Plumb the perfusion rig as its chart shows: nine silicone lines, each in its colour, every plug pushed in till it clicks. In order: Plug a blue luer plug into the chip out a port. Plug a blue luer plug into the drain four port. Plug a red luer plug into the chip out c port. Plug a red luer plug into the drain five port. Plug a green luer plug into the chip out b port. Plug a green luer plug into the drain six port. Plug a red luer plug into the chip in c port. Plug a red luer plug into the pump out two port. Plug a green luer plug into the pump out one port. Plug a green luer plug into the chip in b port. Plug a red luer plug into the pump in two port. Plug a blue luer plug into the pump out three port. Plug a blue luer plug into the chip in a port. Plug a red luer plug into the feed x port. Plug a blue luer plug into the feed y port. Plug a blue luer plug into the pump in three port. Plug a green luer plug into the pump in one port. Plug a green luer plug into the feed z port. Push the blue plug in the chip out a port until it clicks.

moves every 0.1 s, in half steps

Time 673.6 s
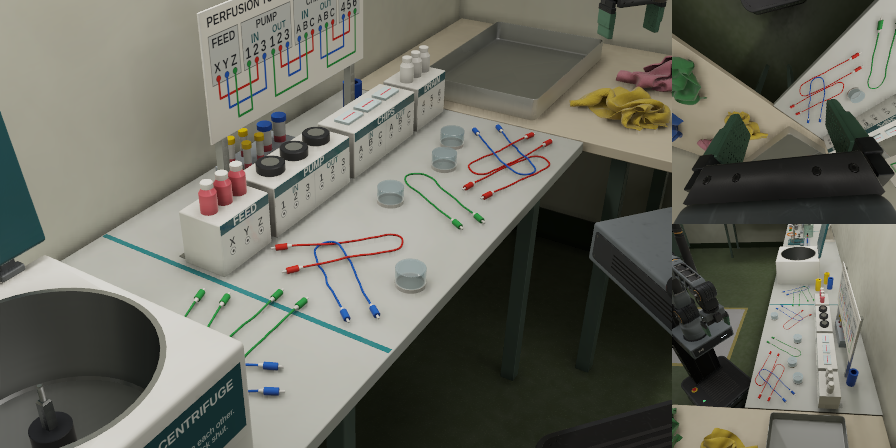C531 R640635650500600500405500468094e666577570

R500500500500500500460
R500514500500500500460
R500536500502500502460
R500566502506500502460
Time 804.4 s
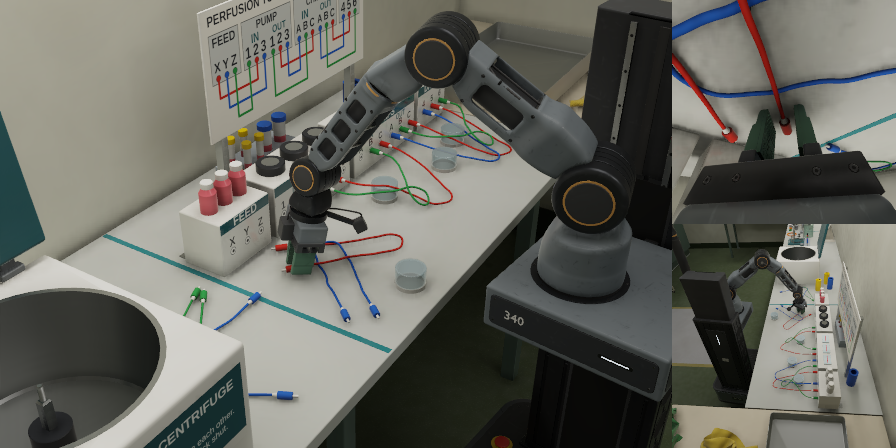C531 R478722577481598494529500404026e538608558

hold
R500502500500500500474
hold
hold
hold
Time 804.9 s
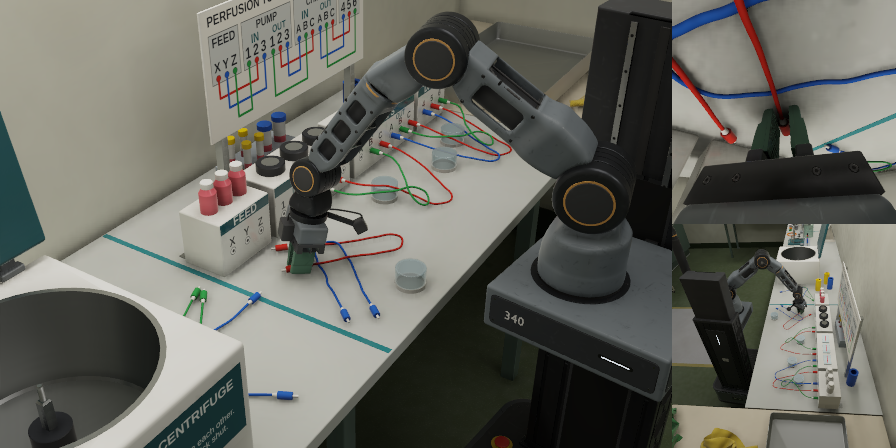C531 R478722576482598494529500404015e537608557

hold
hold
hold
hold
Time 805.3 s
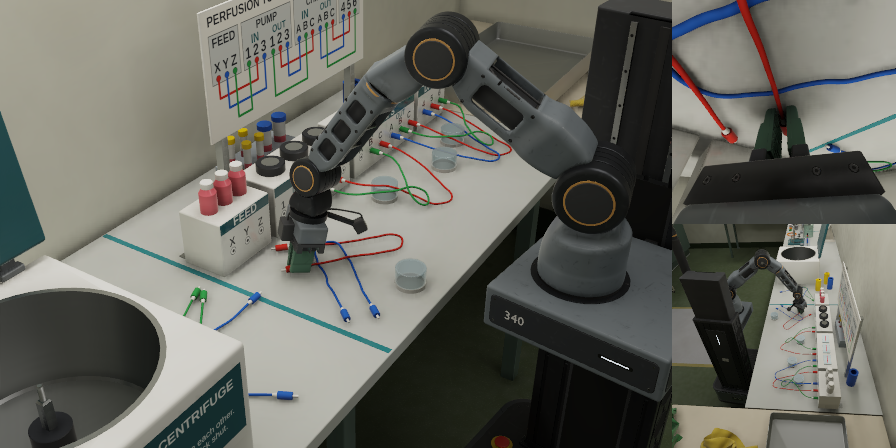C531 R478722577481598494529500404010e538608558

R508482498
R522460493
R557444483
R591444477
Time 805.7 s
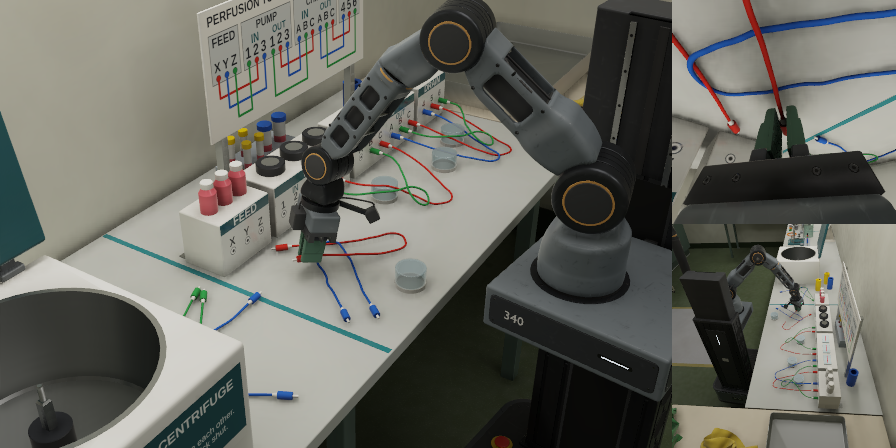C531 R483715575481598495529500404010e543601556

R613450480
R616458494500506498500
R578472538500530498500
R532482580500558498500
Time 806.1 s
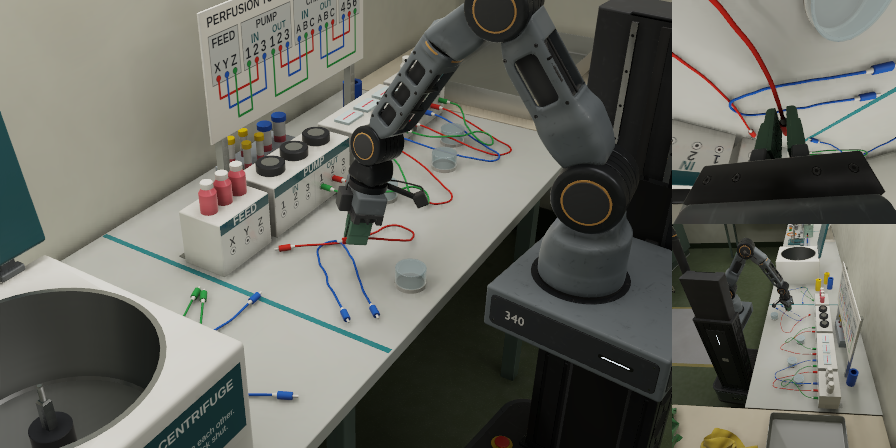C531 R505706578481598497514500401010e558589553

R493494597498578498500
R475502594500586498500
R457508595500586500500
R445512595502574500500
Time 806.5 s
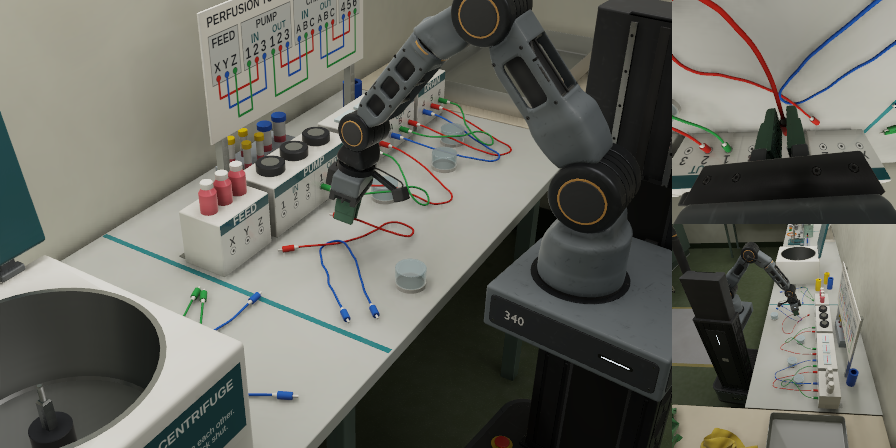C531 R499706597483598508457499410010e555593560

R439520586502546500500
R436526572
R447528551
R462524532
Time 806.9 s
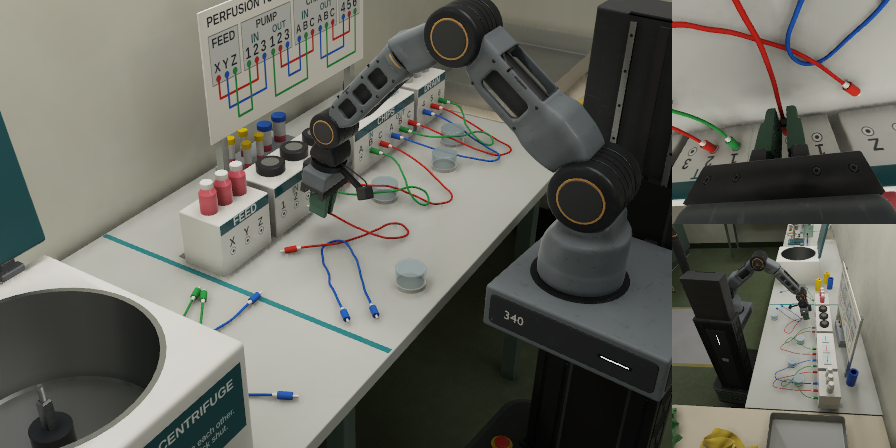C531 R487712611485598510445500417010e547604568

R477514517500500502500
R486506509
R494500504
hold
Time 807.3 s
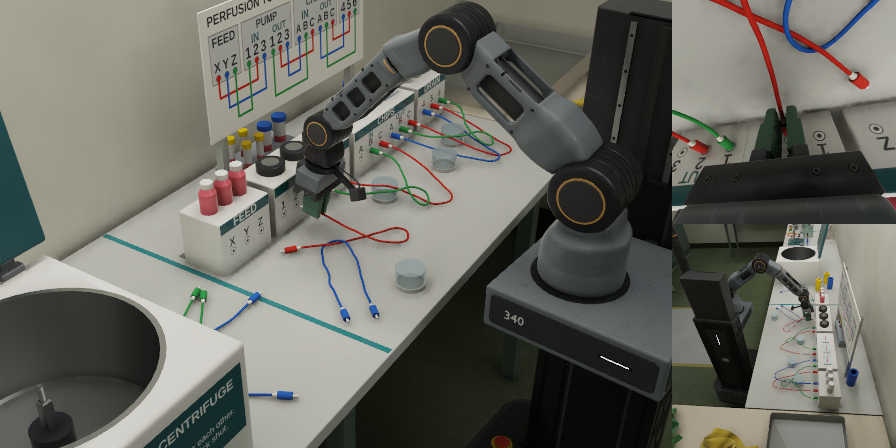C531 R485713613484598511444500417010e545608570

hold
hold
hold
R494500502
R490498507
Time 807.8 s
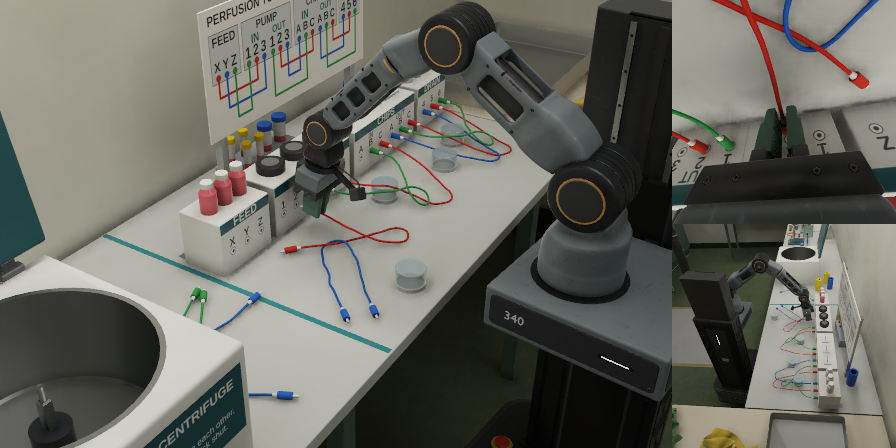C531 R485713613484598510444500417010e544608570

R486498509
R483498511
R477500515
R471500520
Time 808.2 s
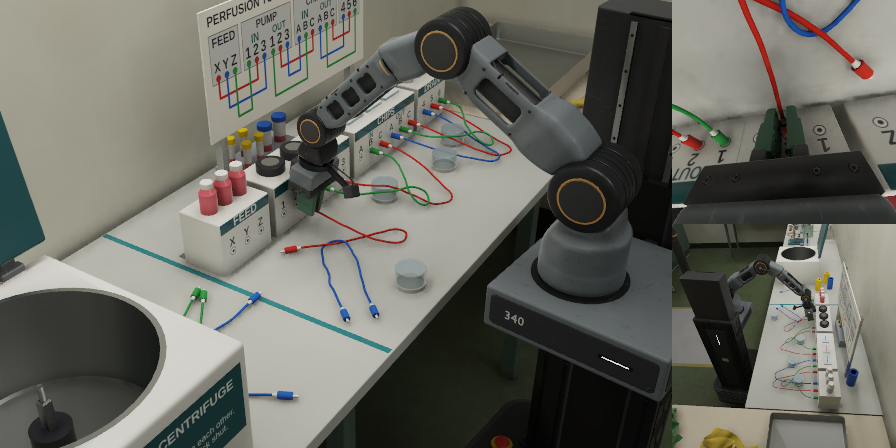C531 R482713615485598510444500417010e543610571

R471500520
R475500517
hold
R481498513
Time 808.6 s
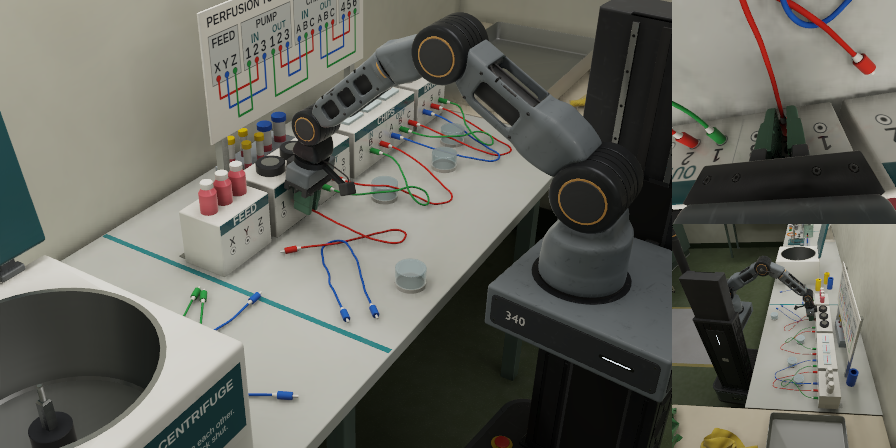C531 R481713616487599509445500417010e542613572

R490498505
R502498498
R504498498
hold
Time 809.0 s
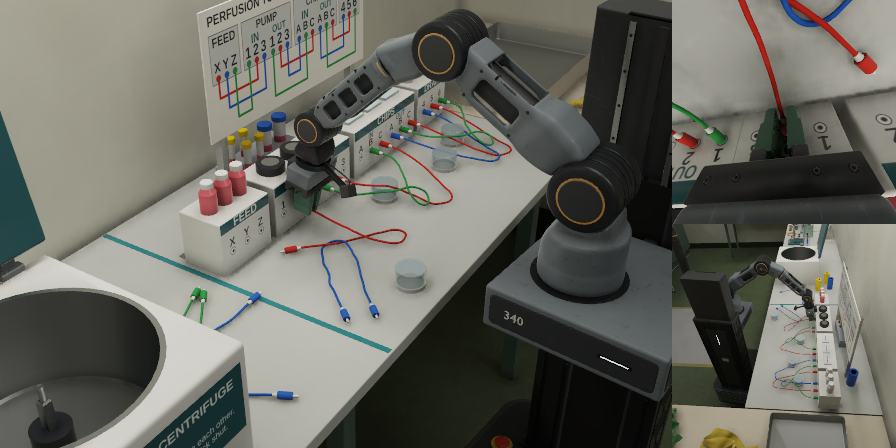C531 R480713616484598510445500417010e543611571

hold
R504498498500500500510
R504494498500500500516
R510476493
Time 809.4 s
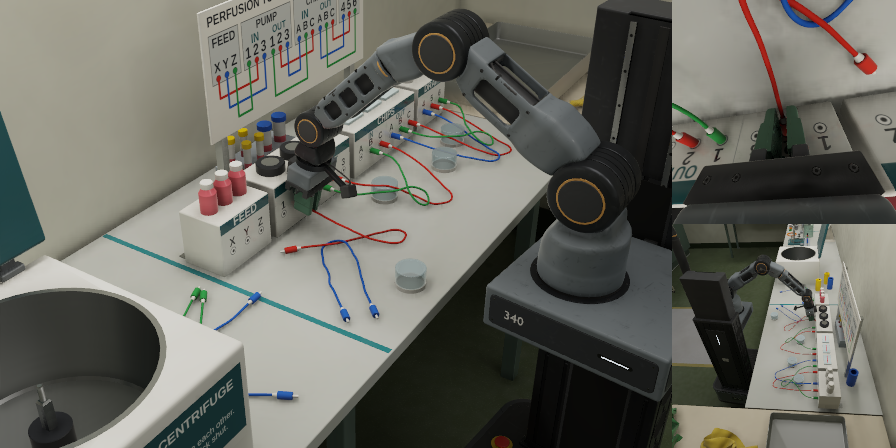C531 R481713616484598511445500417010e543611571

R521456483500504498500
R540454462498520496500
R557468439492540492500
R564486424487558489500
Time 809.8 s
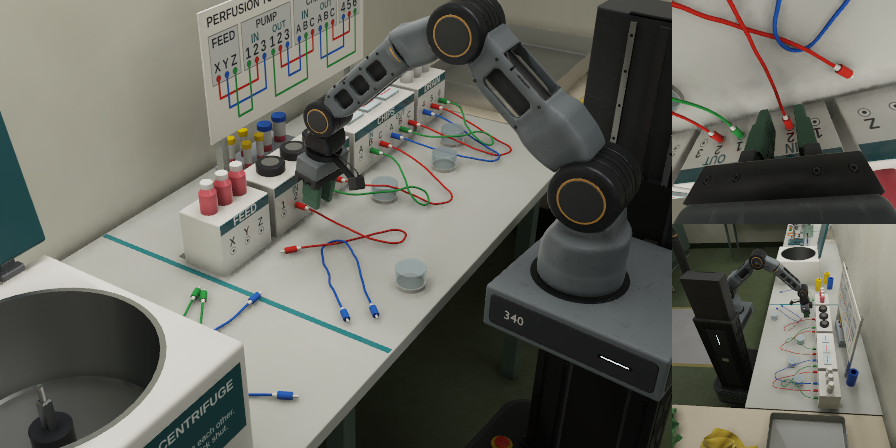C531 R488704608488599510433500426026e548601565

R562504422483568487500
R554516427483566489500
R546518435485554491500
R535516452490534495500
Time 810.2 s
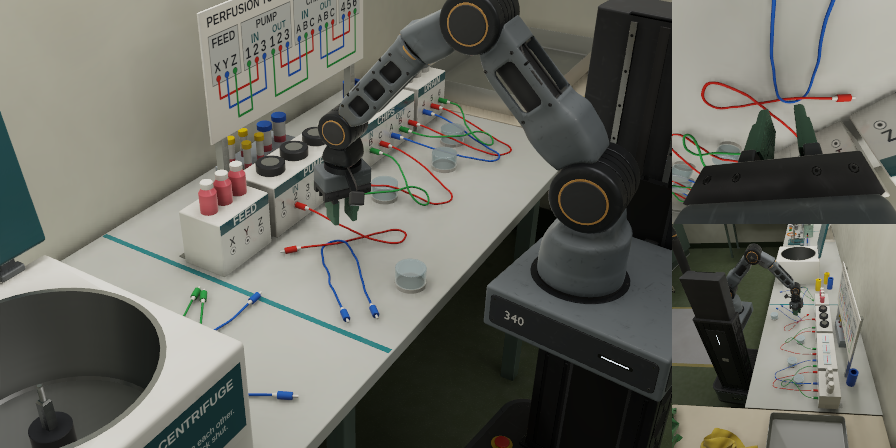C531 R500706593499600503408500462026e551596560

R524516467494520496500
R513514481
R504510494
R500506500
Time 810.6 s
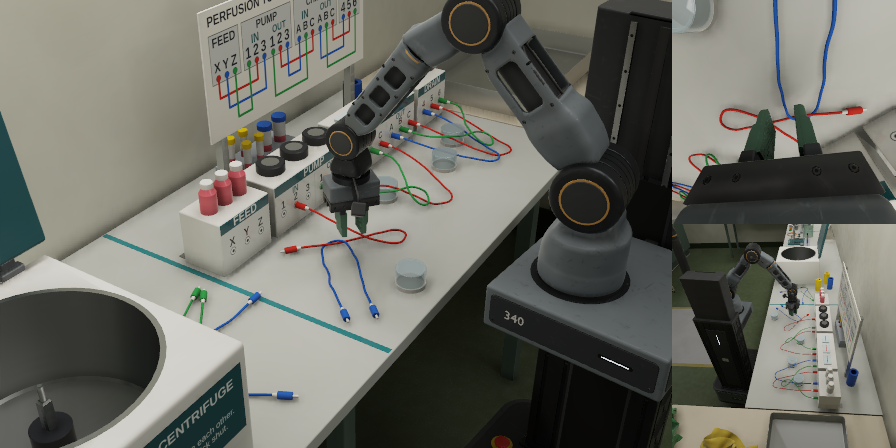C531 R503709588500600500404500470026e551595559

hold
hold
hold
R498524508500500500494
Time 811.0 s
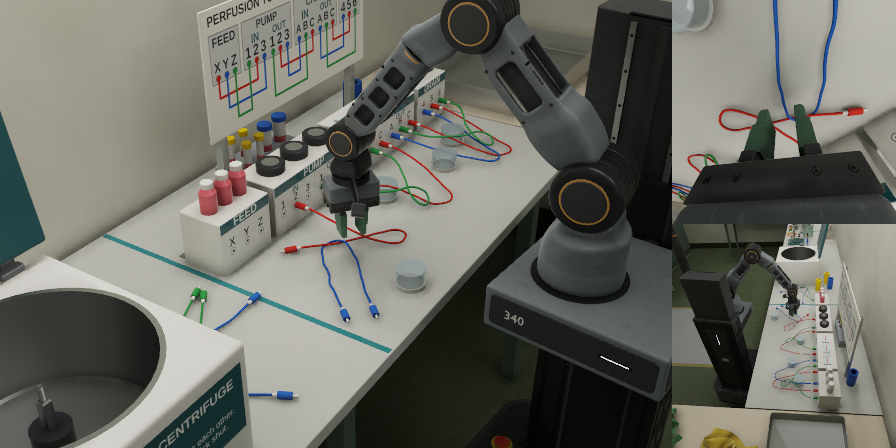C531 R503710589500600500405500470026e551595559

R497548514
R497556512
R498548504
R500534500
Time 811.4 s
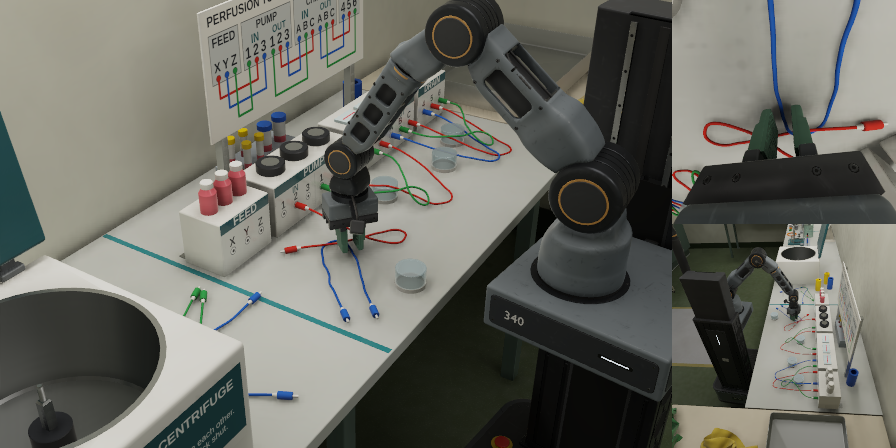C531 R503720590501600500405501470020e546602563

R500524500
R500514500
R500510500
hold
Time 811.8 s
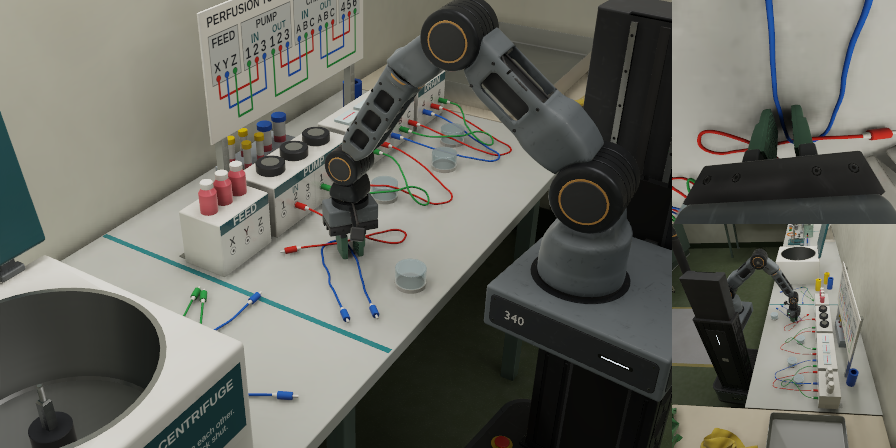C531 R503723591500600500405500470020e545604564

hold
R500504500500500500479
hold
hold
hold
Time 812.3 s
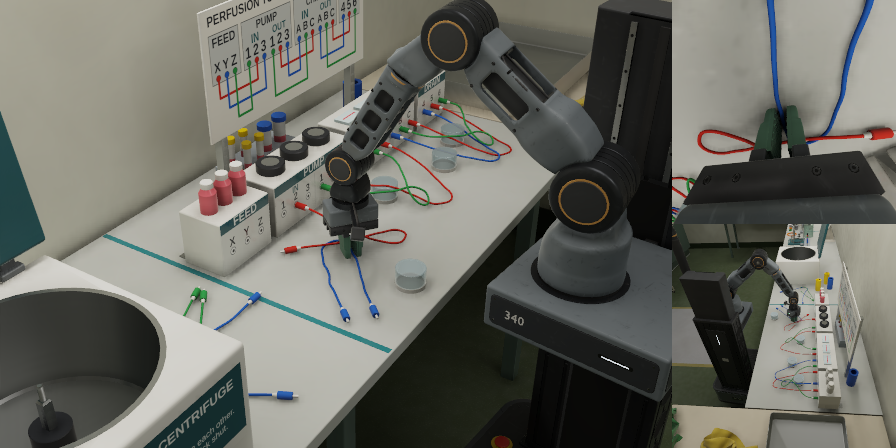C531 R503723591500600500405500470006e545604564

R498504500
hold
hold
hold
R500484500
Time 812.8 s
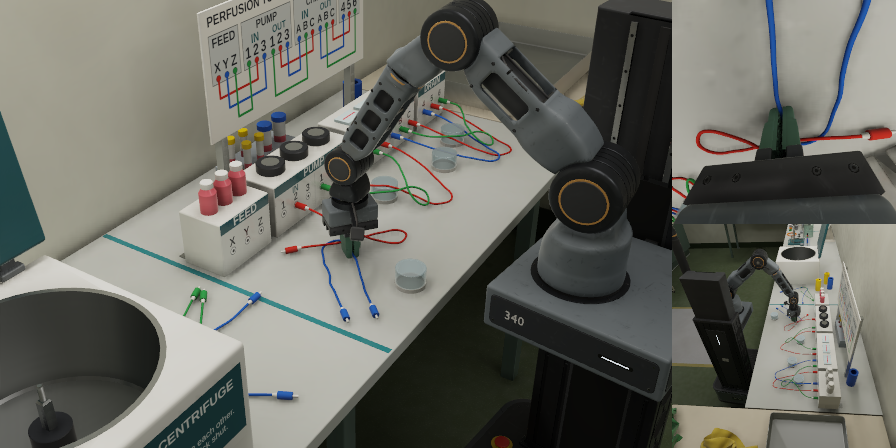C531 R503723591500600500405500470003e545604564

R502462498
R502436494
R502418492
R503410488
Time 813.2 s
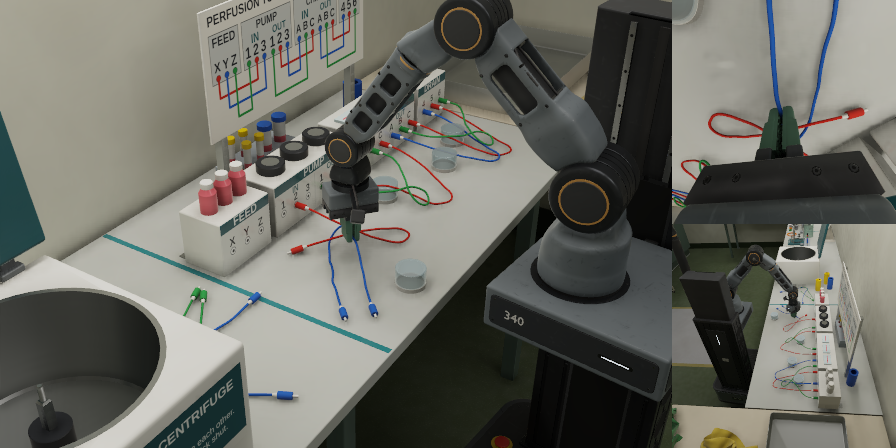C531 R503713590500600500405500470003e550597560

R503406486
R503406482
R505406478
R507408474
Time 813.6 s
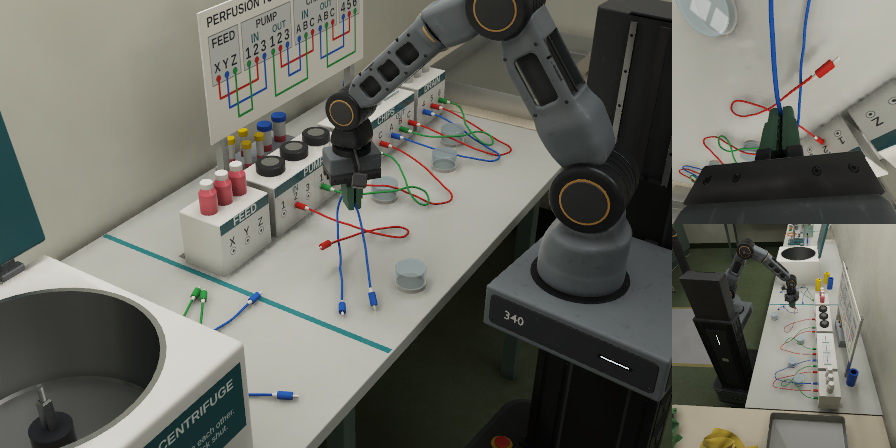C531 R504691586500600500405500470003e561587553

R506410470
R506412466
R508410464
R508412464
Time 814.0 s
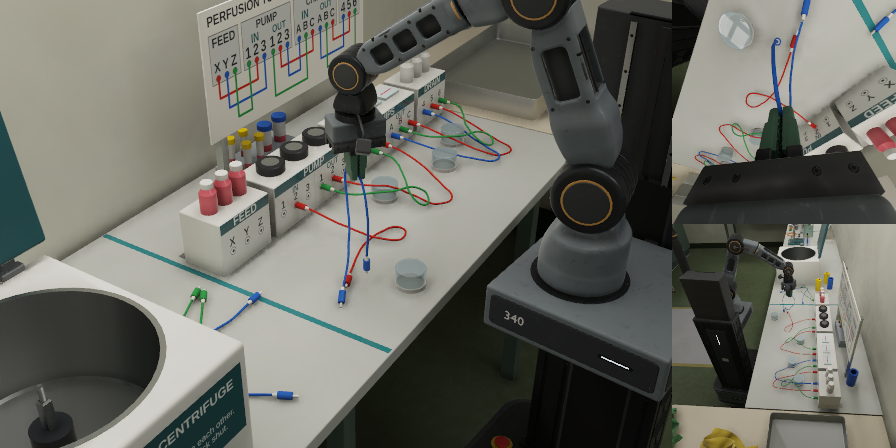C531 R505672579500600500405500470003e571581545

R508414464
R508420465
R506432470
R503448478
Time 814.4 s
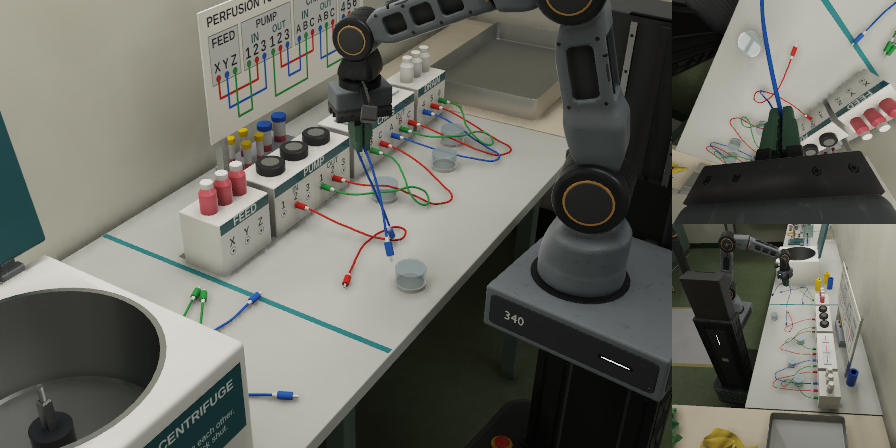C531 R507655572500600500405500470003e580578539

R503466484
R502484492
hold
hold
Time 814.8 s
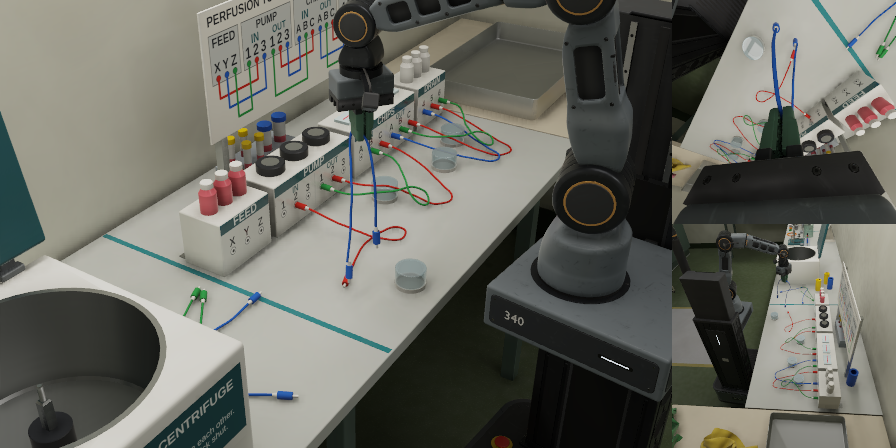C531 R507650570500600500405500470003e582577538

hold
hold
hold
hold
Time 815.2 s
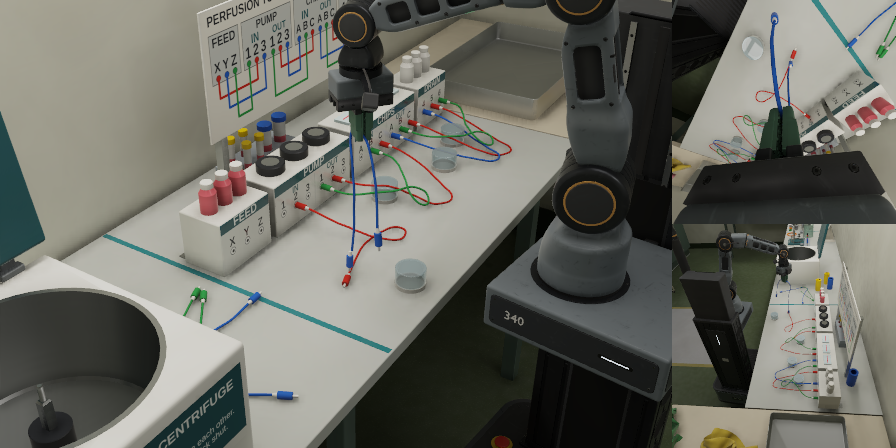C531 R507650570500600500405500470003e582577538

hold
hold
hold
hold
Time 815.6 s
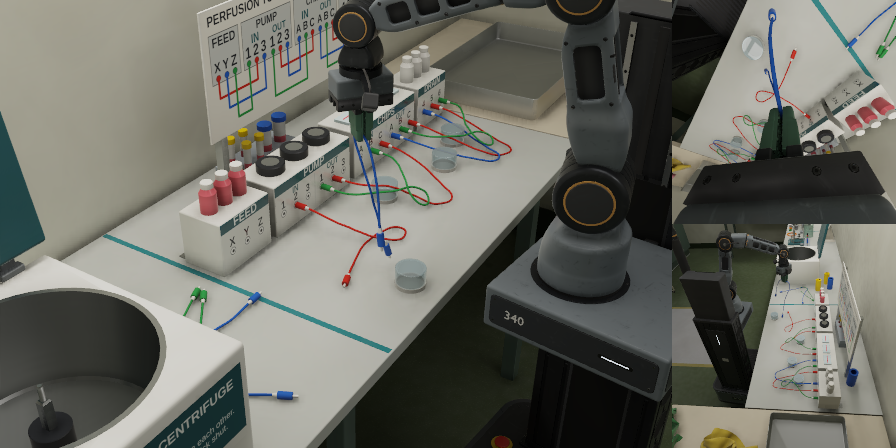C531 R507651570500600500405500470003e582577538

hold
hold
hold
hold
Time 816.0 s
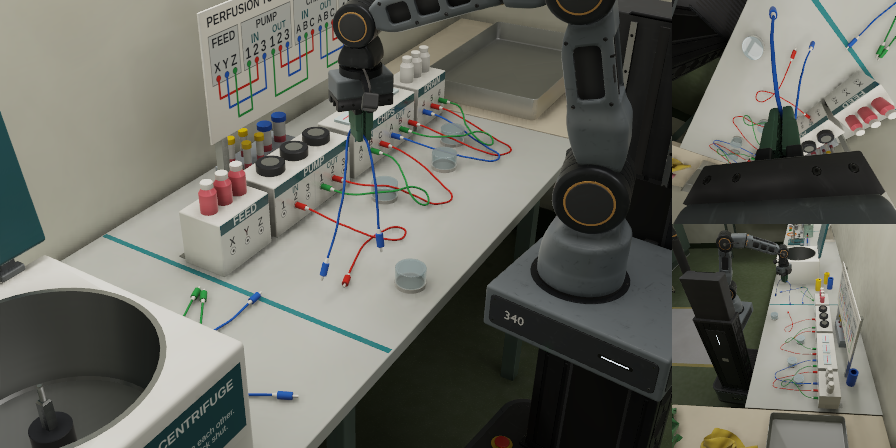C531 R507651570500600500405500470003e582577538

hold
hold
hold
hold
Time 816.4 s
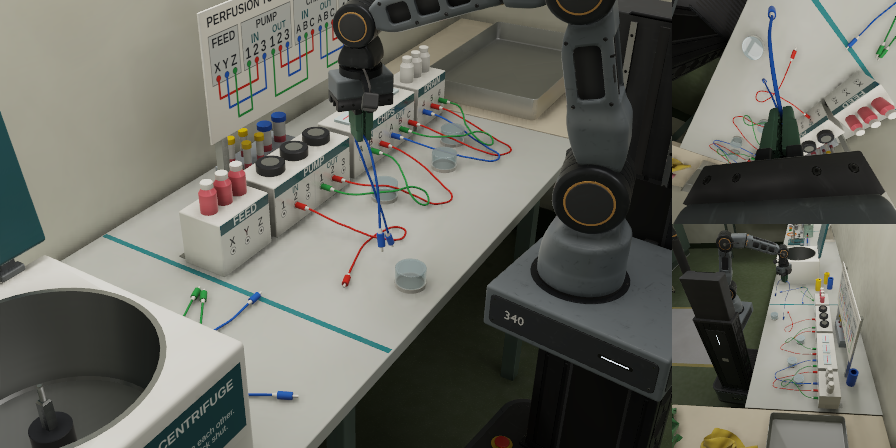C531 R507651570500600500405500470003e582577538

hold
hold
hold
hold
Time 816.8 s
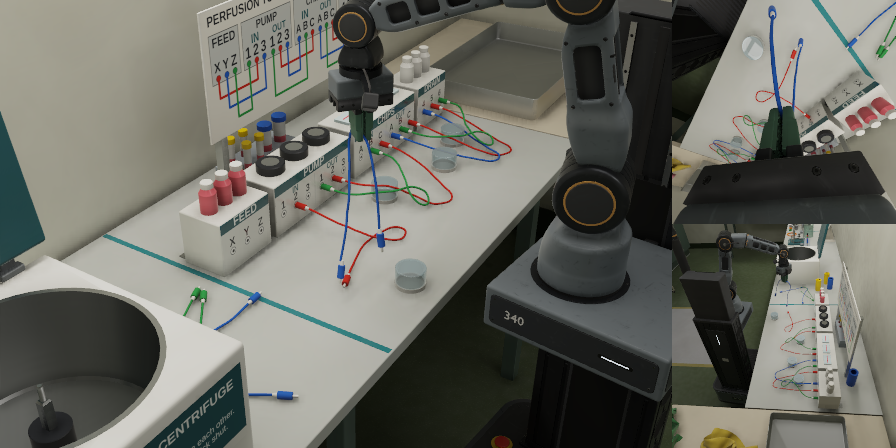C531 R507650570500600500405500470003e582577538

hold
hold
hold
hold
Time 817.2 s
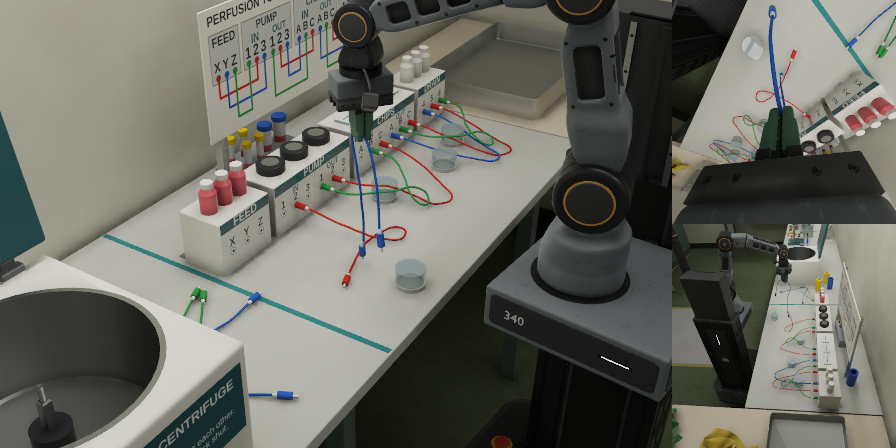C531 R507651570500600500405500470003e582577538

hold
hold
hold
hold
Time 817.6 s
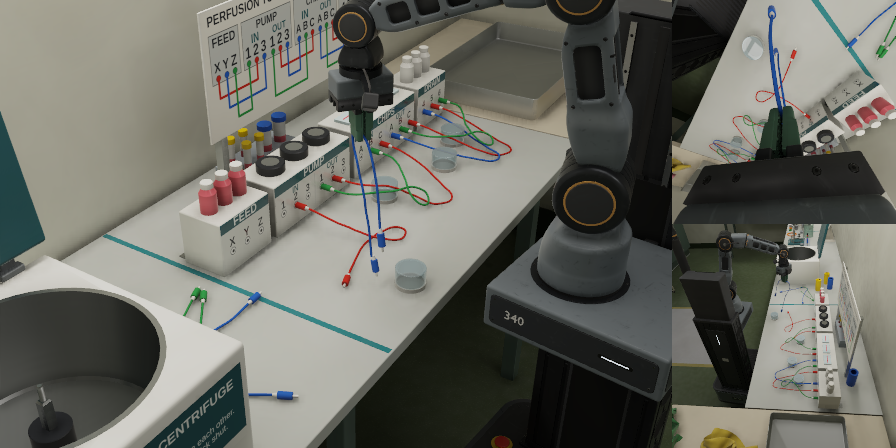C531 R507651570500600500405500470003e582577538

hold
hold
hold
hold
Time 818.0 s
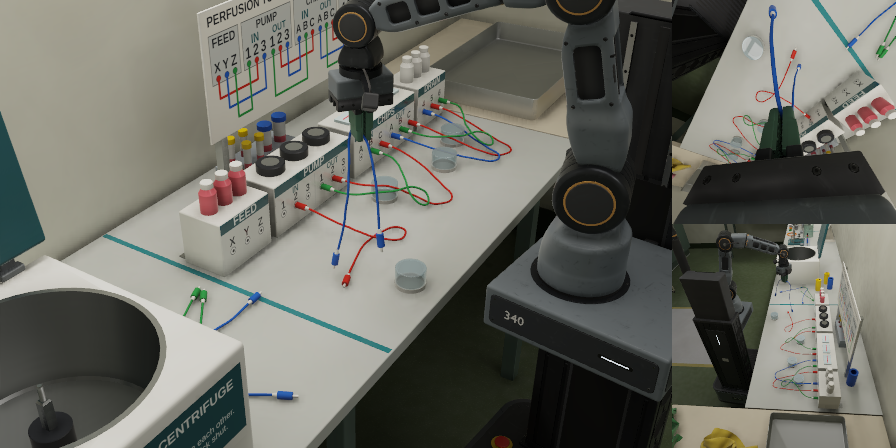C531 R507651570500600500405500470003e582577538

hold
hold
hold
hold
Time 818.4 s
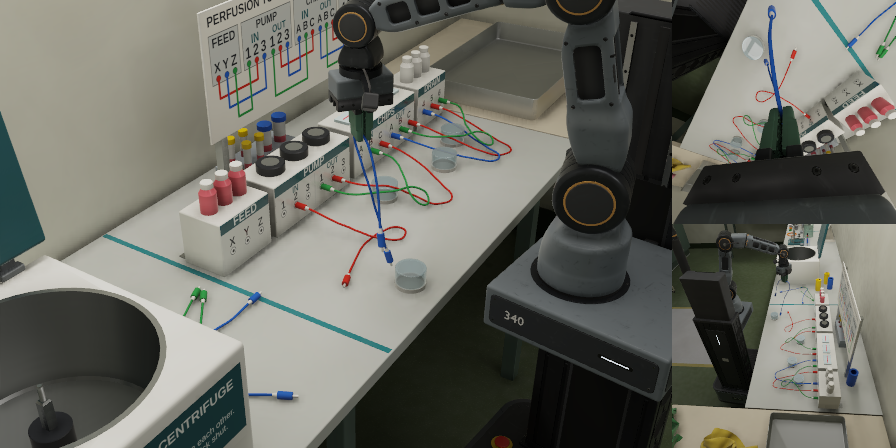C531 R507651570500600500405500470003e582577538

hold
hold
hold
hold
